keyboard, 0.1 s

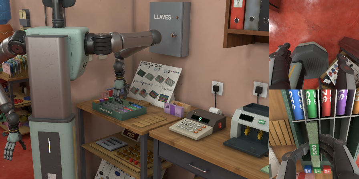R -89 649 2106, 5 100 5, -76 7 -65, 18, tips 0 -18 144, 23 18 147, 0 18 146, -23 18 146. L -764 945 1914, 0 100 0, 39 0 92, 126, tips 0 76 145, 23 -74 147, 0 -74 147, -23 -74 147. Base. Camera 1518, 0 26 96, 100 0 0

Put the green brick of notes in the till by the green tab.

R> r1 x15
